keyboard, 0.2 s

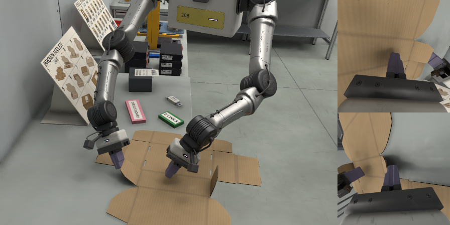R -124 722 816, 37 78 -50, -86 50 14, 0. L 39 723 789, -52 83 -18, -85 -50 14, 0. Base. Camera 762, 3 53 85, 100 -5 0

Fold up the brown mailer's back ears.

R> d6 f10 s1 L> a6 f10 w1
